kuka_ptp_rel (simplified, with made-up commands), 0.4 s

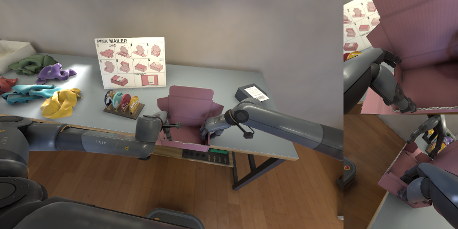R joints 52 64 -68 113 94 -50 -40, 483 -109 45, 0 -5 -100, -1 100 -5, 4, tips 16 50 121, 26 70 124, 6 70 123, -14 43 57. L joints 41 63 -77 133 9 -73 116, 482 92 78, 13 -27 -95, -95 -31 -4, 96, tips 17 10 122, 29 -106 123, 6 -107 125, -13 -40 67. Torso joints 637. Base. Head 10 50. Camera 124 13 608, 63 11 -77, 17 -98 0

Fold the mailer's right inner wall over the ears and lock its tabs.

R: PTP_REL {A1 -4.28, A2 0.38, A3 3.03, A4 -2.83, A5 7.11, A6 2.77, A7 -9.50}
R: GRIP(0.1)
R: SET_thumb({thumb_x -3.1, thumb_y -15.1, thumb_z 9.4})
R: SET_index({index_x 1.0, index_y 6.3, index_z 2.2})
R: SET_middle({middle_x 0.0, middle_y 6.0, middle_z 3.0})
L: PTP_REL {A1 0.12, A2 -0.19, A3 0.01, A4 -0.29, A5 0.21, A6 0.07, A7 -0.11}
L: SET_thumb({thumb_x 1.0, thumb_y 0.1, thumb_z -0.7})
